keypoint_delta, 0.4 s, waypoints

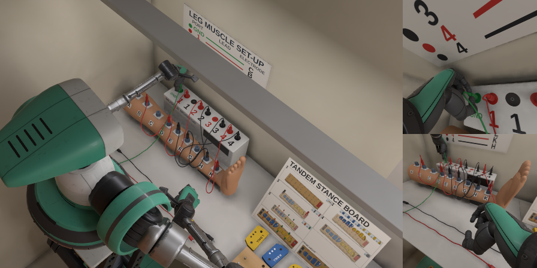R -9 1482 772, -40 86 31, 61 0 79, 11, tips 17 28 106, 17 66 108, 7 43 74, -10 40 66, -22 39 59. L -10 1452 1291, 1 100 1, -29 1 -96, 4, tips 18 -28 108, 19 -52 108, 6 -44 74, -10 -40 66, -21 -39 59. Base. Camera 2420, 5 81 58, 100 -6 0

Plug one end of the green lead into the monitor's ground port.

R502501501500500501500499501t500500500i500500500m500500500r500500500l500500499 L505500505499500501496500493t502477487i504516488m500500497r500500497l500500497 B500500500
